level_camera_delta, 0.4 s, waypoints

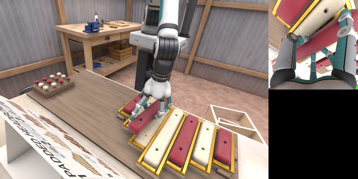R 109 371 432, -1 100 0, 78 1 -62, 52, tips 0 -33 146, 98 -33 141, 20 28 146, -20 28 146, -96 -32 142. Base. Camera 474, 5 54 84, 100 -9 0

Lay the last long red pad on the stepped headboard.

R522512492500489500485t500509497i497502502m497492497r504493498l506503503 B500500500
